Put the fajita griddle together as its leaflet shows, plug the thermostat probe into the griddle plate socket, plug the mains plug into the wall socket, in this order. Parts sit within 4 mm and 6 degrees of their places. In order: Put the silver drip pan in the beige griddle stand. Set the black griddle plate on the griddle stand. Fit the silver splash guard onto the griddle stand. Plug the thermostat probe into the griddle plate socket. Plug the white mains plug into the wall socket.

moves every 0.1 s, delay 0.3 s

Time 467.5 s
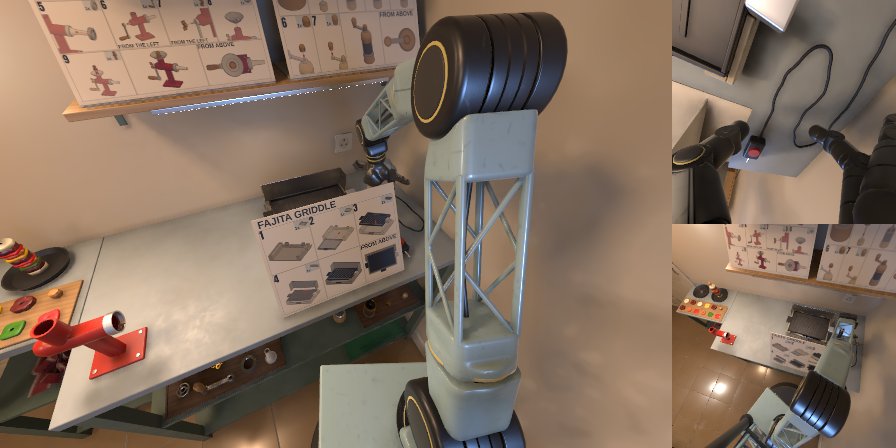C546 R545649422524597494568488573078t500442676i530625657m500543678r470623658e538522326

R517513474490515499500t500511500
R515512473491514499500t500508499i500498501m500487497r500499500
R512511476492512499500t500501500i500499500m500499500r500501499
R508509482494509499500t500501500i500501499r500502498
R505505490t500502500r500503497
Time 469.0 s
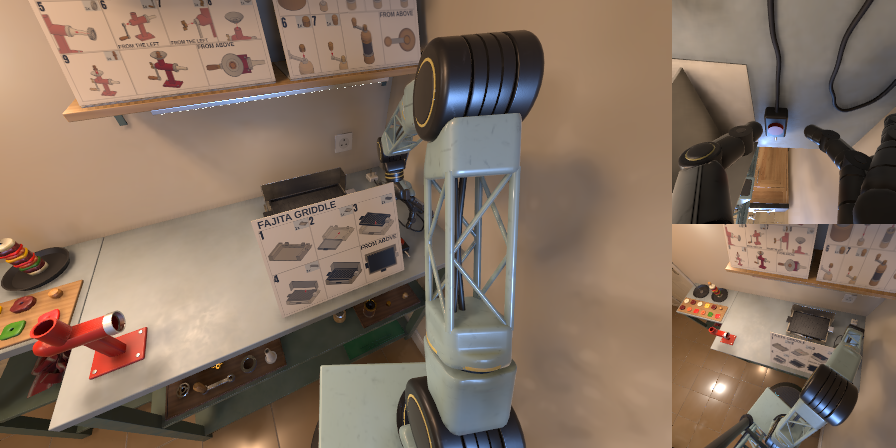C546 R557661400519591463590499544056t500459676i530625656m500538678r470625657e541527334

R502513491t500503500m500497500e504501501
R503511492t500507500m500493500
R503508494t500510500m500490500
Rt500511500m500489500
Rt500503500i500499501m500495499r500499501
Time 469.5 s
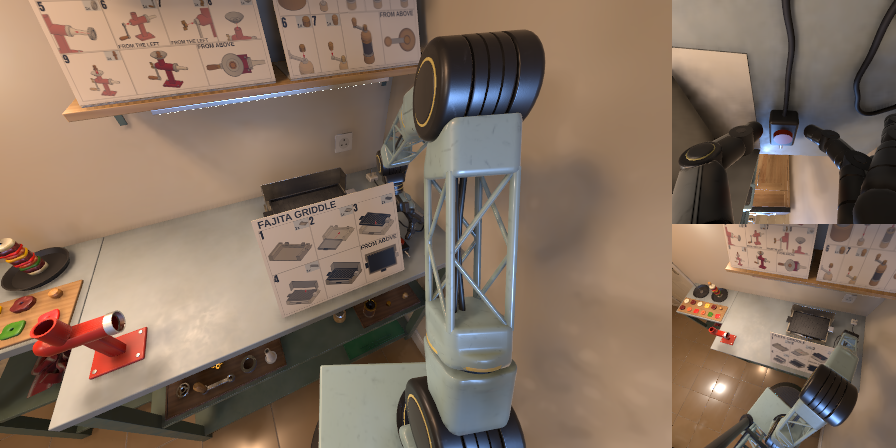C546 R557668394519591463590499544054t500460676i530625656m500537678r470625657e541527334

Rt500514496i500494505m500479493r500495504
Rt500525491i500493506m500462483r500493506
Rt500534485i500493506m500453474r500493506
Rt500533486i500492506m500454476r500492506
Ri500492506r500492506
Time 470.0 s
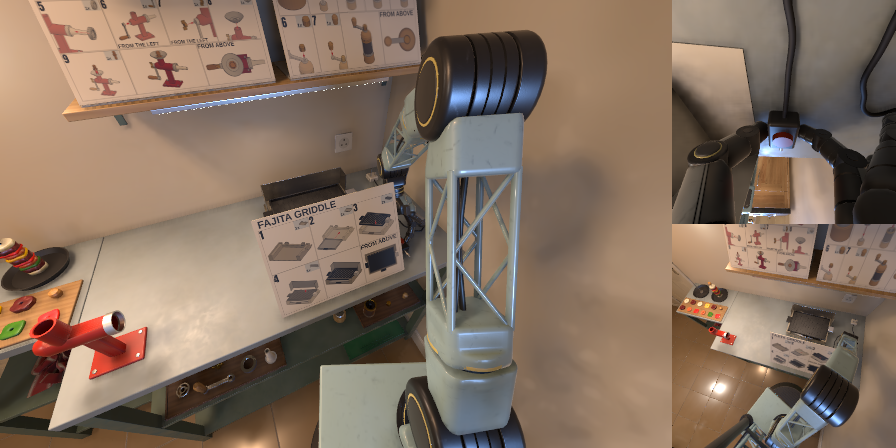C546 R557669393519591463590499544035t500469675i530622659m500526677r470622659e542527334

Ri500492506r500492506
Rt500531487i500492505m500455477r500492505
Ri500492505r500492505
Rt500531488i500492505r500494504
Ri500492505r500493504
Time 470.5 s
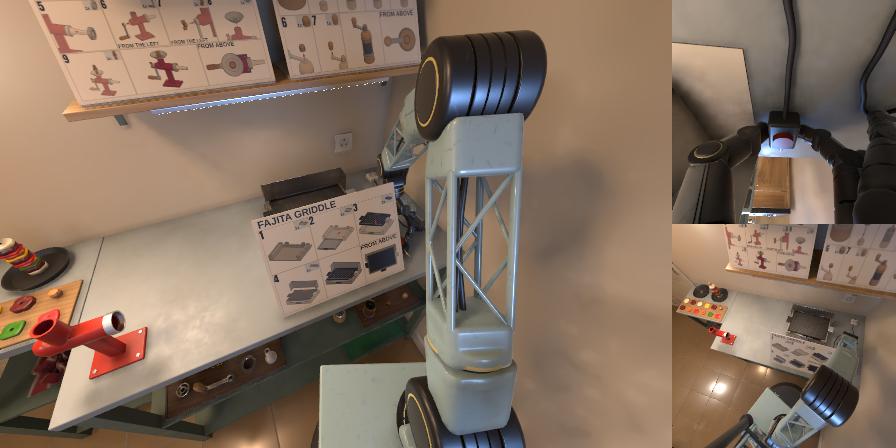C546 R557669393519591463590499544033t500470675i530611668m500526677r470611668e542527334

R499497504t500530488i500492505m500456478r500496502
R498491512
R496484521499502501500i500495503r500498501
R495479529500506501500
R493479533500514500500i500499500r500497501
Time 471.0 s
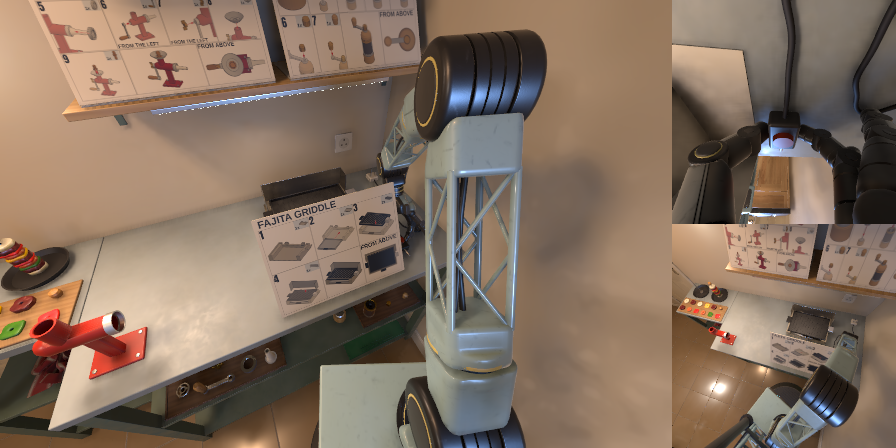C546 R557668394520591464590498544033t500470675i530604672m500526677r470601674e541527334

R492484533500523500500
R491489533500530500500
R492492534500533500500i500497501r500497501
R490493536500533500500
R490494538500533500500i500496502
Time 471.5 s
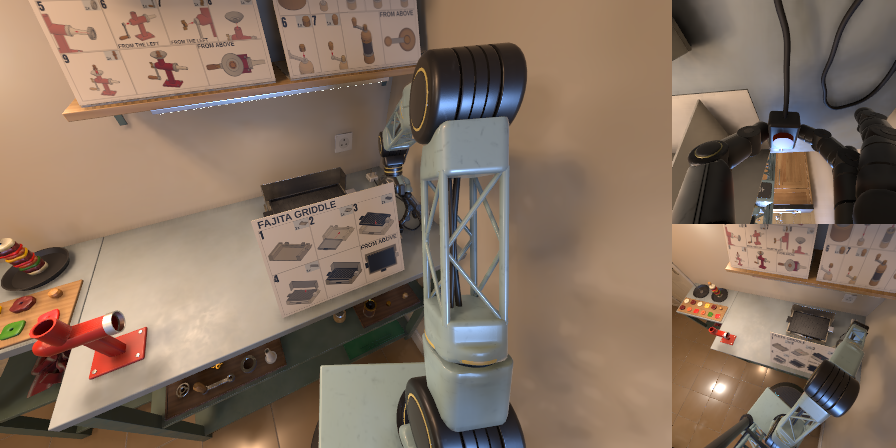C546 R554659408510591460598498521033t500470675i530600674m500526677r470597675e541531339

R489495539500533500500
R489496540500533500500
R489497540500533500500
R489497539500533500500
R489498538500533500500
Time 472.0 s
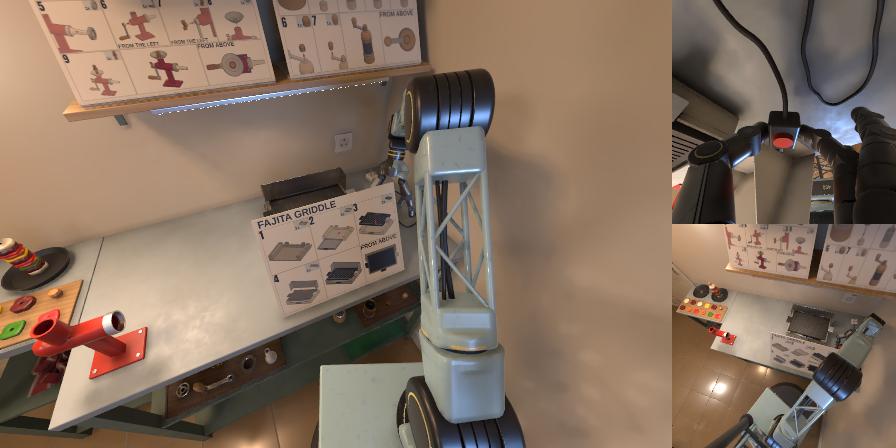C546 R548656427488591461593497464033t500470675i530596676m500526677r470595676e542541350

R489499537500533500500
R490500533501530500500
R492500526501526500500
R494500517501518500500
R497502508501510500500
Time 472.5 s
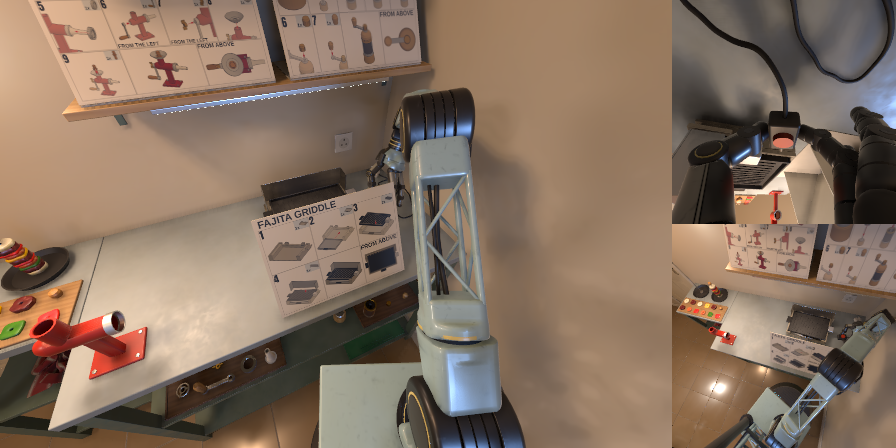C546 R542655447469591472559496420033t500470675i530595676m500526677r470595676e544550359

R499503502
hold
R499500500
hold
hold
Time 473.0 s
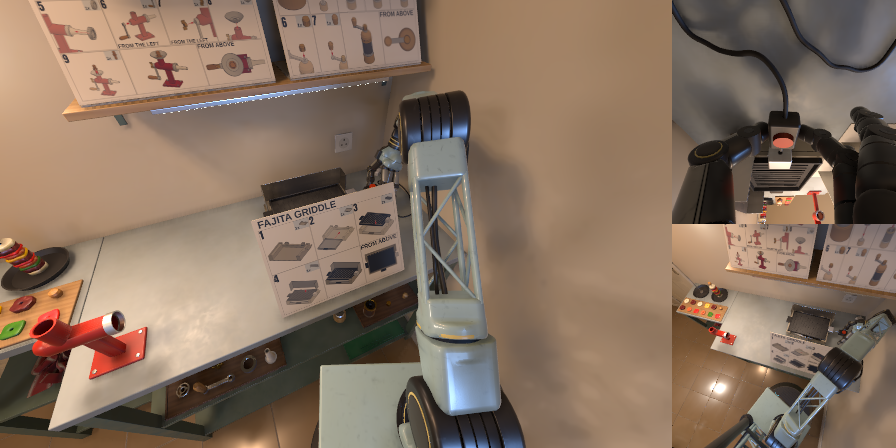C546 R539656453464591481540496409033t500470675i530595676m500526677r470595676e543552360

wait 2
R498500500
R496500499500499501500
R494499499
R495499499
R494499498
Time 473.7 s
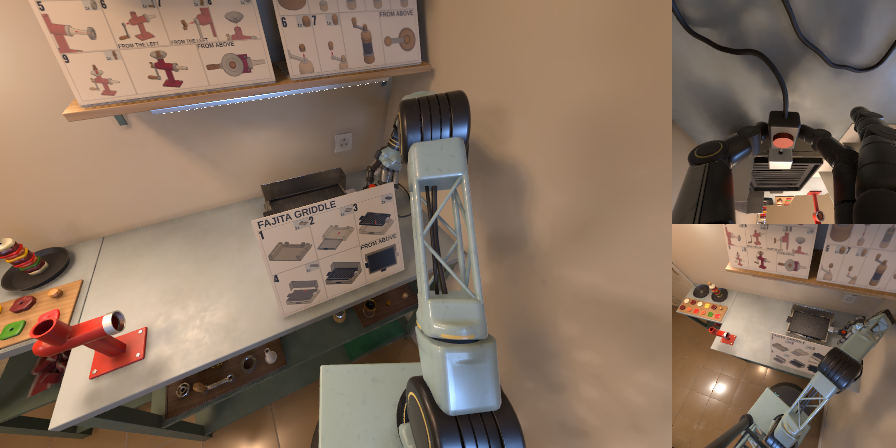C546 R538656453464591481540497409033t500470675i530595676m500526677r470595676e543552360

R495500498
hold
hold
R494499498
R488499495
